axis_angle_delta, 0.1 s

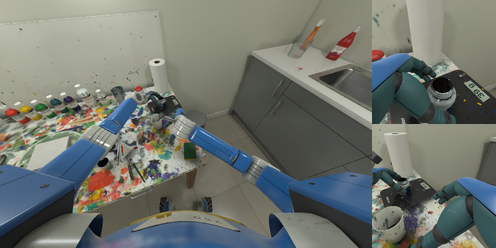R 561 80 141, 30 57 -76, 88 -47 0, 95, tips 15 -8 124, 21 102 125, 4 102 125. L 796 180 62, 19 -63 -75, -96 -29 0, 80, tips 15 1 124, 21 -94 126, 4 -94 126. Base. Head 0 52. Camera 130 0 651, 61 0 -79, 0 -100 0

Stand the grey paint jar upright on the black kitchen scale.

right position: 0.0 0.0 0.0; gripper: 9.5; thumb: 0.0 0.1 0.0; index: 0.0 -0.1 0.0; middle: 0.0 0.0 0.0
left position: -0.6 1.5 2.5; rotation: -0.77 0.23 -0.59 0.1; gripper: 8.6; thumb: 0.0 0.3 0.0; index: 0.0 -0.3 0.0; middle: 0.0 -0.3 -0.1
head: -0.1 0.0
